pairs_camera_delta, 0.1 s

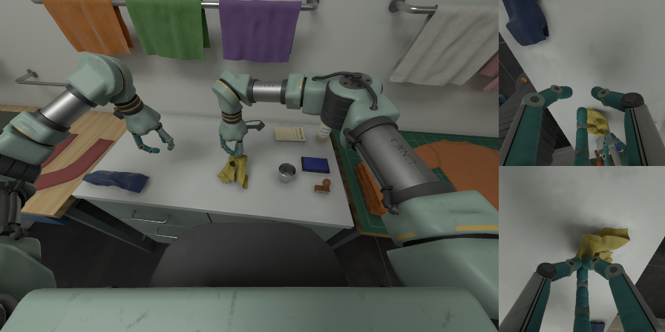R -53 -53 624, 0 62 79, -44 70 -56, 0, tips 0 -9 146, 7 4 147, -7 5 147. L -295 -71 569, 11 56 82, -16 -81 57, 34, tips 0 25 147, 22 -12 146, -22 -12 147. Base. Head 0 52. Camera 973, 0 -62 -79

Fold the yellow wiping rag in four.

R: position x=+2 y=-4 z=+25 rotation rx=+0.2 ry=+0.0 rz=+0.0 grip=+10 thumb thumb_x=+0 thumb_y=+16 thumb_z=-9 index index_x=-20 index_y=-11 index_z=-14 middle middle_x=+21 middle_y=-13 middle_z=-16 | L: position x=+0 y=+0 z=+0 rotation rx=+0.0 ry=+0.0 rz=-0.1 grip=+1 thumb thumb_x=+0 thumb_y=+0 thumb_z=+0 index index_x=+0 index_y=+0 index_z=+0 middle middle_x=-1 middle_y=-1 middle_z=+0 | base forward=+0 left=+0 turn_left=+0.0
